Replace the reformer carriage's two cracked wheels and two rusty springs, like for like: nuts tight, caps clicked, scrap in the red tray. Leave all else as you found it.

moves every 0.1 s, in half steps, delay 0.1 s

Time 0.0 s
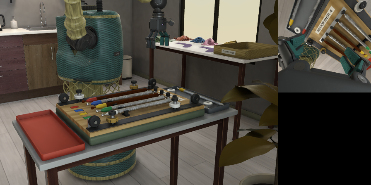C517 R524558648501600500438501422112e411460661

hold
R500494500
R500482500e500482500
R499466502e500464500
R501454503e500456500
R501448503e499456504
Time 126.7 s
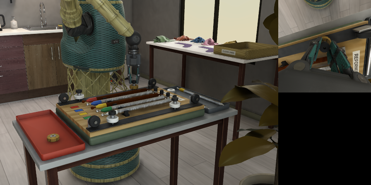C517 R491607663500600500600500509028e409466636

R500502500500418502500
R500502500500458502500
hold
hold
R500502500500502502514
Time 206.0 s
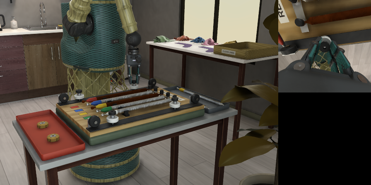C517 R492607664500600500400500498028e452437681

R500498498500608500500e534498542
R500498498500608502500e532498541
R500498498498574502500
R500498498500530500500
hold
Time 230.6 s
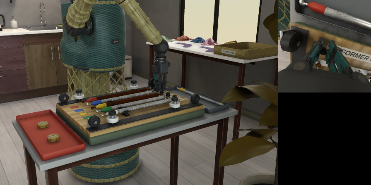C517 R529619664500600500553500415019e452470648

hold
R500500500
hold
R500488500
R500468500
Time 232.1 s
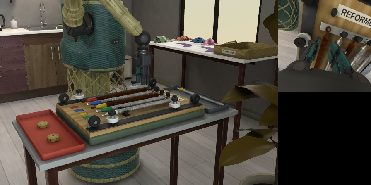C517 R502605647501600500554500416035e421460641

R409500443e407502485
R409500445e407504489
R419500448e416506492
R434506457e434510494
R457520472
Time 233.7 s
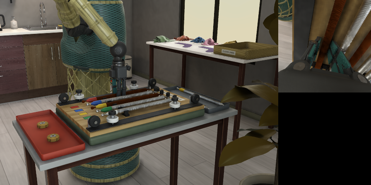C517 R473617629500600500553500416023e395467634

hold
hold
R502480500e482496502
R502458500
R500442500
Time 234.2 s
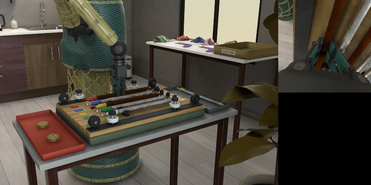C517 R473614629500600500553500415021e394467634

R500434502
R500428500e458474520
R493430493500504500500e452478519
R476448478500512500500e450486517
R462470460500522500500
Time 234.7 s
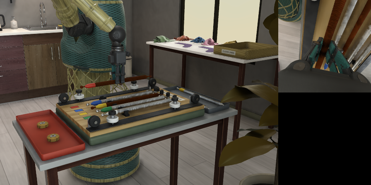C517 R471596628501600500551499414021e383459639

R447488443500530500500
R436496432500534500500e445508505
R431498429500538502500e443512505
R429498429500538502500
R431498429498538502500
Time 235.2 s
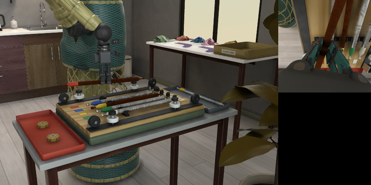C517 R455594610500600501522500403021e367461642

R431498429498538502500e459508508
R429496427498538500500e457512506
R429498427500538500500e463512504
R431498427500538502500e472512503
R433498429498538502500e476512502
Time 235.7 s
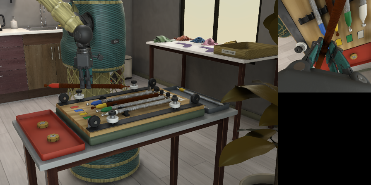C517 R435594590501600501486501401021e355464643

R431496429498538502500e478510502
R429496429500538502500e480512500
R431498429500538502500e484514498
R431498427498538502500e486516497
R431498429498538502500
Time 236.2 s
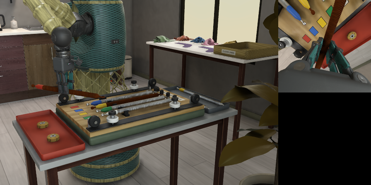C517 R415594570500600501451501413021e348468643

R431496429498538500500
R431496427498538500500e493520489
R433500429498538502500e497524486
R438516436500534502500
R449534445500530500500
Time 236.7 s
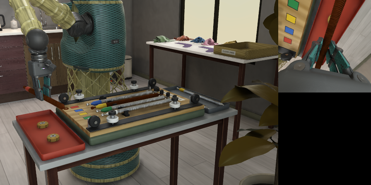C517 R396595550500600500423501436021e345474641

R469562467498518500500
R487586487498508502500e513546471
R498600500
R504602502
R504588504
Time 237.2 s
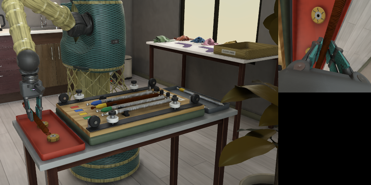C517 R389616543500600501416500447021e349486633

R505568507
R505546507e501534486
R506530505e499528490
R504514504
R504500504
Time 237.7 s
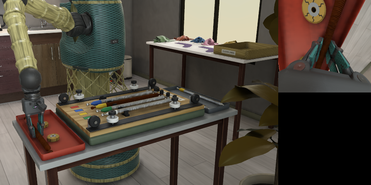C517 R390632543500600500416500446021e353495628

hold
hold
hold
hold
hold
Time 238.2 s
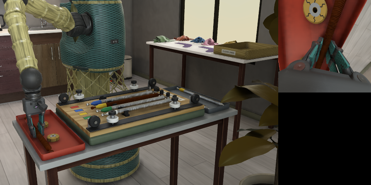C517 R390632544500600500416500446021e353495628

R500500502
hold
hold
hold
R498500500500500500510
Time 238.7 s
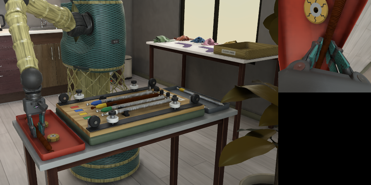C517 R390632544500600500416500446021e353496628

hold
hold
hold
hold
hold
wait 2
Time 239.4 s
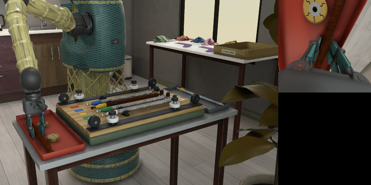C517 R390632544500600500416500446031e352497628

R502496500
hold
hold
hold
R500478502
R500456502
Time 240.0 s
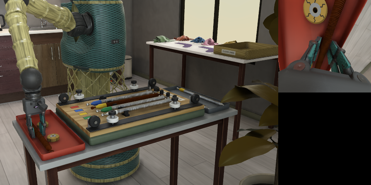C517 R390632544500600500416500446031e352496628

R502428502
R502408502
R504398502e479452530
R504404502e477462528
R504440502e470492517
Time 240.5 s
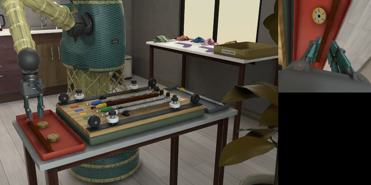C517 R390610544501600500416500446031e348485634

R504478502e461524506
Re458540502
Re458544502
Re460544502
Re464544502
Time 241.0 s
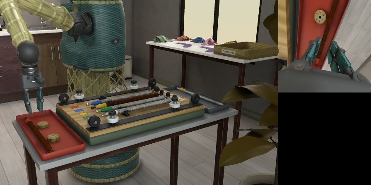C517 R390606544500600500416500446032e338490636

Re466544503
R512488505498500500469e467540505
R531464513e481514506
R554448521496500498500
R579458530492500497500
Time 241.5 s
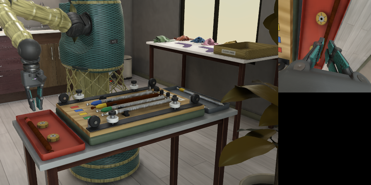C517 R393601544501600499416501446003e330498638

R595482537492500497500
R607492539492500495500e529492487
R609496539492500495500e530498485
R605498538492500495500
R603502536493500493500
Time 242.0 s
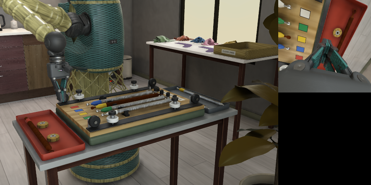C517 R419597554504600492416499446000e339489637

R599504534493500493500e536496485
R597506532493500493500
R594506527493500491500
R590508527493500491500e553486487
R588508527493500491500e559482490
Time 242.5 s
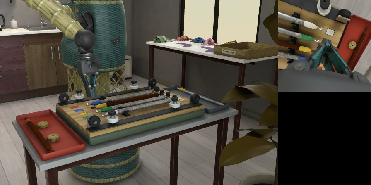C517 R449596564509598484416499446000e355482633

R595502531493500493500e567480491
R603496536490500495500e575476493
R607496538490500495500e579478494
R605498536493500493500
R599500534493500493500
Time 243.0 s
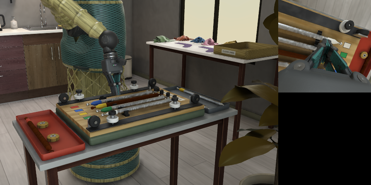C517 R476597573514596476416499446000e375476630

R597502532493500493500e588480505
R601498534491500493500e586484506
R603498536491500493500e590484509
R601498536493498493500e593484513
R599498534492498495500e593488517
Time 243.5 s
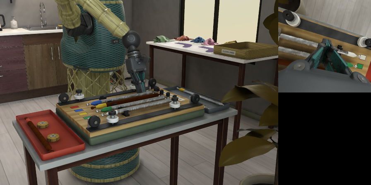C517 R504597582520593469416500446000e400470632

R599500534490500495500e593492519
R601498536491500493500e592494523
R603496536493500493500e592496525
R601498534492500495500e592500527
R599500532490500495500e590504529
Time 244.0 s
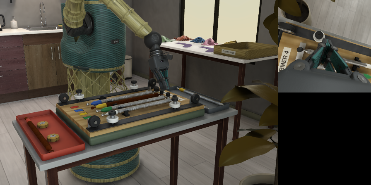C517 R532597592524589462416500446000e427468637

R601498534491500493500e587506533
R601498536491500493500e585508534
R601498536491500493500e585512534
R601498534490500495500e581516536
R601498534492500495500
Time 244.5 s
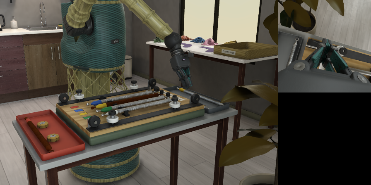C517 R560597601528585455415500447000e451471646

R599498534493500493500
R597500534491498493500e575526539
R589508531490498495500e569532535
R572532525494500495500e564542528
R553558517496500496500e556552520
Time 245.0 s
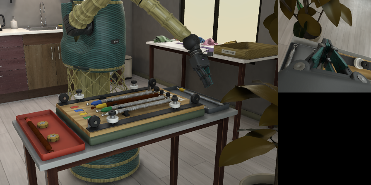C517 R586598610532580449416500446000e472478656

R527580509e545556510
R506582501e534550503
R498568500e522542498
R498546500e512530497
R498522500e506514499
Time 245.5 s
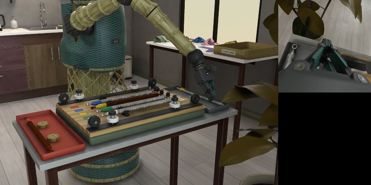C517 R592618612533579448416500446000e483492659

Re502502500
hold
hold
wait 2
R498500500
R498500498
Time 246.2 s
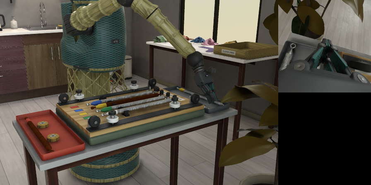C517 R591619612533579448416500446000e484494659

hold
hold
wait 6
R500502502498500500500
R500506504
R501508506
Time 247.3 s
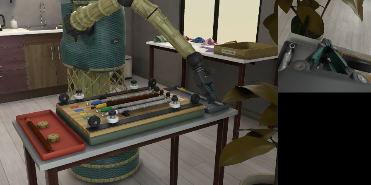C517 R591620612533579448416500446000e484494659

R501510506
R499510506
R499510506
R499508506
R500510504
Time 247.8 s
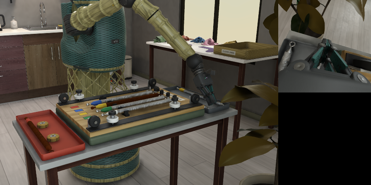C517 R591623613533578448416500446000e486495660

R500510500
R500510500
R500510500
R500510500
R500510500
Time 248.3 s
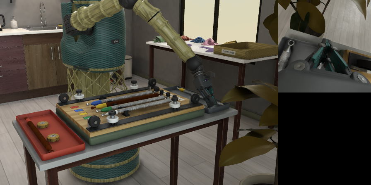C517 R591626613533578448416500446000e487497660

R500510500e500510496
R500510500e497510494
R500510500
R500512500
R500500500
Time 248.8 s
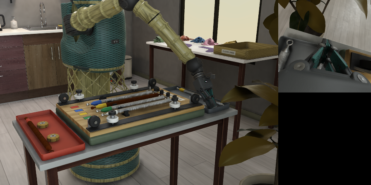C517 R591627613533578448416500446000e487499660

hold
R500500500
hold
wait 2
R504504504
R509506507
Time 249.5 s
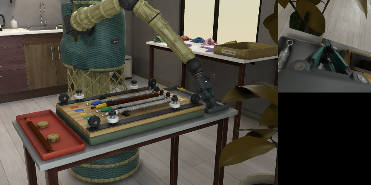C517 R591627613533578448416500446000e487499660

R515504512
R517500512
R513482509
R505464507502498502538
R495466510507498507500
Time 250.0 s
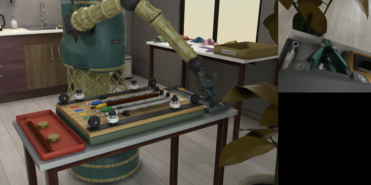C517 R595625616533579448416500446000e489499661

R487484515515500510500
R482500520523500514500
R479504526526498519500e462524452
R477504532528498519500
R475504532530498519500
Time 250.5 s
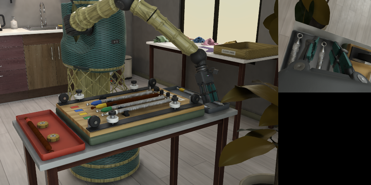C517 R590622621523590463417499445044e482498654

R477506532532498521500
R477504532532498521500
R475504532530498521500
R477502528528498519500e488540479
R484504523521498514500e493534485
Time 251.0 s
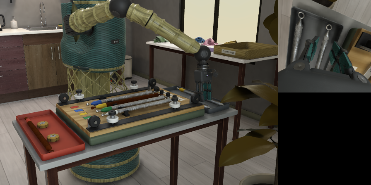C517 R584623630506599491418499443044e476507646

R488502515515498510500
hold
R498500502
R500500502
hold
hold
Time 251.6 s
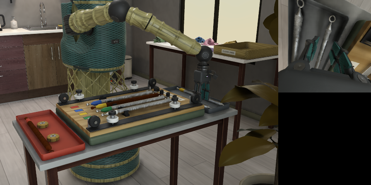C517 R582623632500600500419500442044e475512644

hold
R500518500500502500491
R500536500
R500544500
R500538500
R500520500
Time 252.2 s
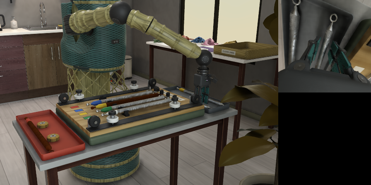C517 R582630633500600500418500443035e476515644

R500506500
hold
R500500502500500500465
hold
hold
